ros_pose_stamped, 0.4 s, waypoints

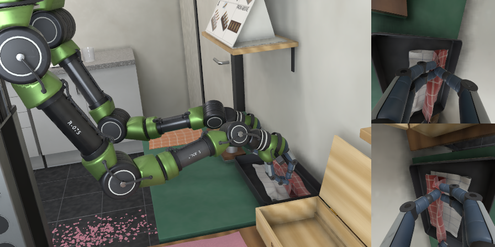R 734 -109 84, 46 0 -89, -89 0 -46, 0, tips 0 6 142, 12 20 146, -12 20 146. L 723 96 75, 46 0 -89, 89 1 46, 0, tips 0 11 143, 12 -2 144, -12 0 146. Base. Camera 308 -1084 695, 12 92 -37, 98 -17 -10
right_pose: {position: {x: 0.7338, y: -0.1091, z: 0.0844}, orientation: {x: -0.685, y: 0.689, z: -0.167, w: 0.168}}
right_gripper: {position: 0.0000}
right_thumb: {thumb_x: 0.0000, thumb_y: 0.0057, thumb_z: 0.1419}
right_index: {index_x: 0.0115, index_y: 0.0197, index_z: 0.1457}
right_middle: {middle_x: -0.0115, middle_y: 0.0199, middle_z: 0.1456}
left_pose: {position: {x: 0.7231, y: 0.0965, z: 0.0746}, orientation: {x: 0.683, y: 0.690, z: 0.167, w: 0.170}}
left_gripper: {position: 0.0000}
left_thumb: {thumb_x: 0.0000, thumb_y: 0.0110, thumb_z: 0.1430}
left_index: {index_x: 0.0115, index_y: -0.0022, index_z: 0.1437}
left_middle: {middle_x: -0.0115, middle_y: 0.0004, middle_z: 0.1456}
base: {forward: 0.0000, left: 0.0000, turn_left: 0.000}

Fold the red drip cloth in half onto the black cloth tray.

right_pose: {position: {x: 0.7168, y: -0.1088, z: 0.0635}, orientation: {x: -0.689, y: 0.692, z: -0.151, w: 0.150}}
right_thumb: {thumb_x: 0.0000, thumb_y: 0.0132, thumb_z: 0.1376}
right_index: {index_x: 0.0115, index_y: 0.0124, index_z: 0.1428}
right_middle: {middle_x: -0.0115, middle_y: 0.0120, middle_z: 0.1434}
left_pose: {position: {x: 0.7067, y: 0.0962, z: 0.0551}, orientation: {x: 0.688, y: 0.695, z: 0.147, w: 0.150}}
left_gripper: {position: 0.0006}
left_thumb: {thumb_x: 0.0000, thumb_y: 0.0021, thumb_z: 0.1390}
left_index: {index_x: 0.0115, index_y: 0.0020, index_z: 0.1417}
left_middle: {middle_x: -0.0115, middle_y: 0.0093, middle_z: 0.1410}
base: {forward: 0.0000, left: 0.0004, turn_left: 0.000}
